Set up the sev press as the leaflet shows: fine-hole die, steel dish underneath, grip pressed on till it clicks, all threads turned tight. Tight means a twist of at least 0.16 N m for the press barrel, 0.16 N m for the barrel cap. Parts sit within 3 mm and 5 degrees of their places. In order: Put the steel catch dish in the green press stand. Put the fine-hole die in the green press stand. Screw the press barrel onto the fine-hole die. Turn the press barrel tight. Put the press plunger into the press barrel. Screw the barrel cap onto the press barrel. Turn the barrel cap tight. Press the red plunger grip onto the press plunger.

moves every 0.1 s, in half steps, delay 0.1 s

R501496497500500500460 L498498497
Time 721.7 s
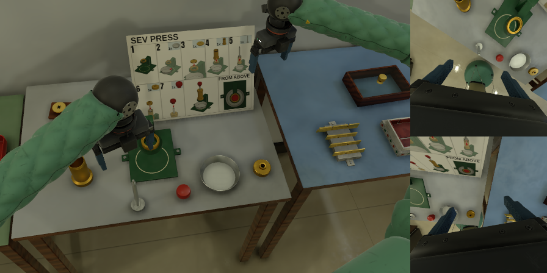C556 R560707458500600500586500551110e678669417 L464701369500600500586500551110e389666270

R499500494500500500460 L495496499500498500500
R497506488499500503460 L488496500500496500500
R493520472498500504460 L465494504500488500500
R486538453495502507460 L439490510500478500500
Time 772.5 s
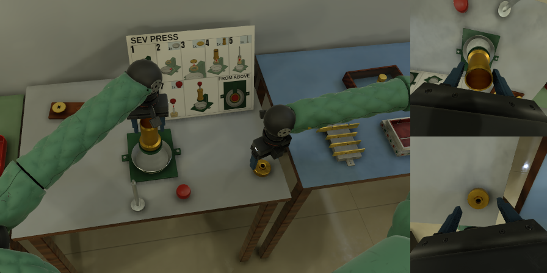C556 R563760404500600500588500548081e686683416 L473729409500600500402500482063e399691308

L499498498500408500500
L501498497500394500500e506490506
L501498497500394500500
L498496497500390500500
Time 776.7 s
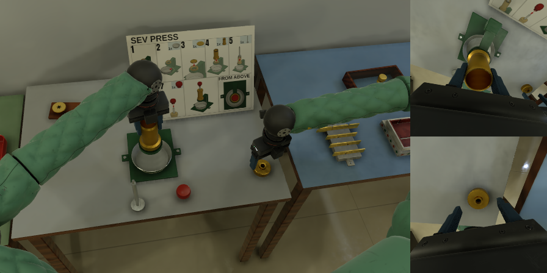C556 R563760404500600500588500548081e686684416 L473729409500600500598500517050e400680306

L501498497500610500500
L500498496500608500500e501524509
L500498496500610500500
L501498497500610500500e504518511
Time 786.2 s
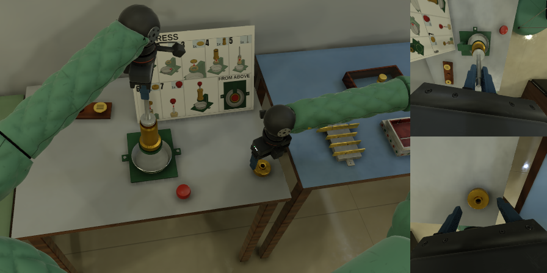C556 R563760404500600500588500548081e686684416 L473690409500600500496500400013e406659305

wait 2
L499500498
L499502498
L501502497
L501502497
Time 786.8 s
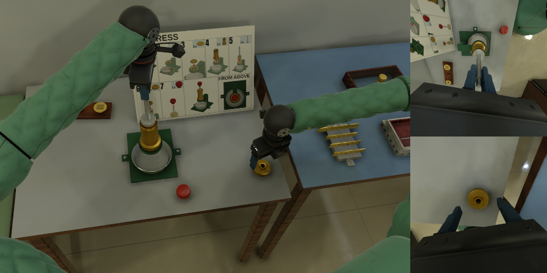C556 R563760404500600500588500548081e686684416 L473691409500600500496500400013e406660305

L501502497
L498502497
L498500497
hold
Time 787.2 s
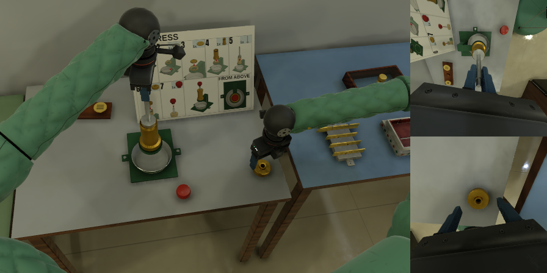C556 R563760404500600500588500548081e686684416 L473692409500600500496500400013e405660305

hold
L501500497
L501508497
L498524497
L498542497
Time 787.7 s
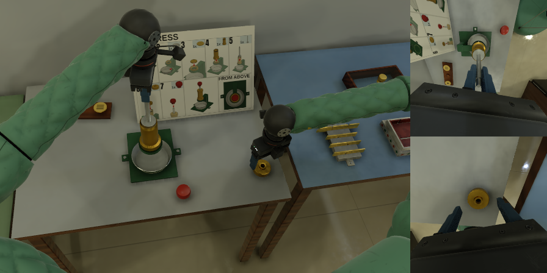C556 R563760404500600500588500548081e686684416 L473693409500600500496500400013e405661305

L500554496e495528507
L501556497
L501554497
L501552497
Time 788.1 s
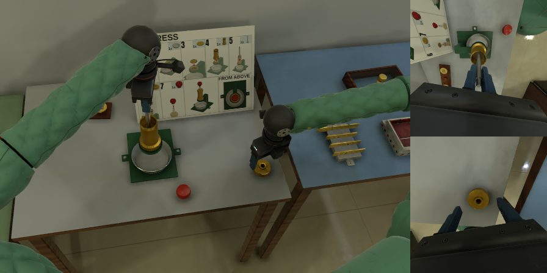C556 R563760404500600500588500548081e686684416 L473706409500600500496500400013e403668305

L498538497
L498522497
L500506496
L501500497
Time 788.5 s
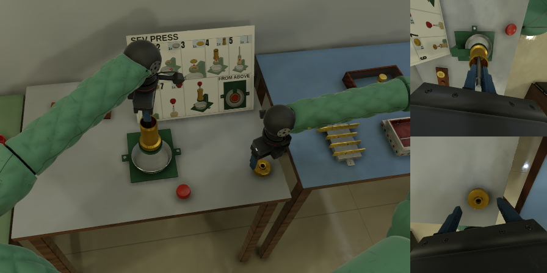C556 R562760404500600500588500548081e686684416 L473714409500600500496500400013e402671305

hold
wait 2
L498496497500500500523
hold
hold
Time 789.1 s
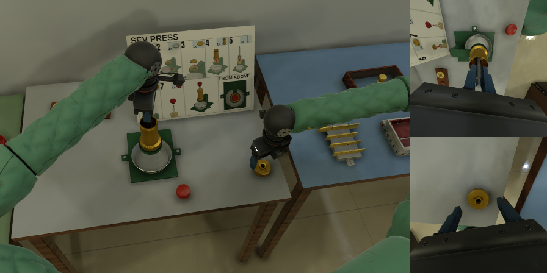C556 R563760404500600500588500548081e686684416 L473715409500600500496500400013e402672305

hold
hold
hold
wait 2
R499502498 L501490497e504498507
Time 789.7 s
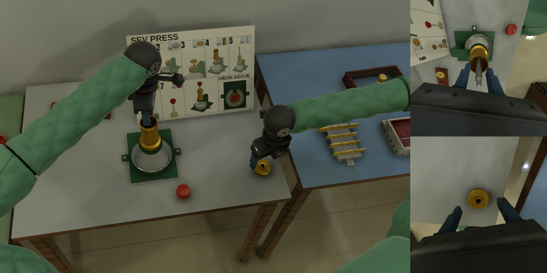C556 R563760404500600500588500548081e686684416 L473715409500600500496500400036e402672305

R498510497 L501476497500498500500e506490506
R500526496 L501450497500494500500e510480506
R501540497 L498424497500490500500e513472506
R499538498 L497404495500486500500e515462503
